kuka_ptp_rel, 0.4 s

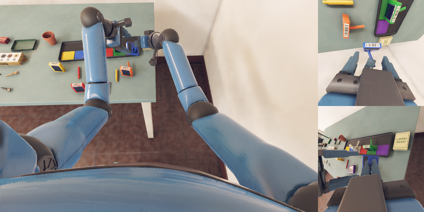R joints -27 42 61 30 -57 -6, 702 200 152, 43 69 -58, 57 -71 -41, 9. L joints 11 32 93 23 -100 93, 677 244 169, 44 -30 -84, 90 16 41, 69. Torso joints 628. Camera 93 9 733, 45 7 -89, 15 -99 0

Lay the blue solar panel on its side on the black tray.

R: PTP_REL {A1 -1.01, A2 0.84, A3 -1.53, A4 7.59, A5 -10.33, A6 6.24}
R: GRIP(0.1)
L: PTP_REL {A1 3.44, A2 -13.33, A3 21.48, A4 -3.42, A5 -2.02, A6 -15.04}
L: GRIP(34.2)
